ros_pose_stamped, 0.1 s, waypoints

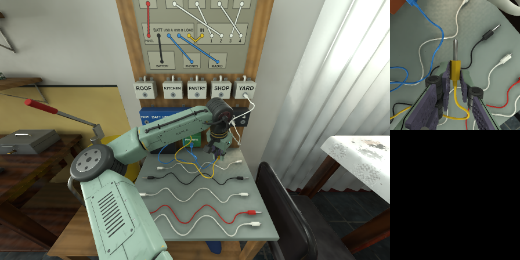R 670 -109 170, 21 -14 -97, -68 -73 -4, 15. Base. Head 0 33. Camera 245 0 579, 84 0 -54, 0 -100 0
pose: {position: {x: 0.6704, y: -0.1087, z: 0.1704}, orientation: {x: 0.922, y: -0.367, z: 0.122, w: 0.027}}
gripper: {position: 0.0145}
base: {forward: 0.0000, left: 0.0000, turn_left: 0.000}
head: {pan: 0.000, tilt: 0.570}

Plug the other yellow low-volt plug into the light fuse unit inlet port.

pose: {position: {x: 0.7121, y: -0.0761, z: 0.2133}, orientation: {x: 0.973, y: -0.196, z: 0.123, w: 0.014}}
gripper: {position: 0.0000}
base: {forward: -0.0001, left: -0.0001, turn_left: -0.001}
head: {pan: 0.015, tilt: 0.570}
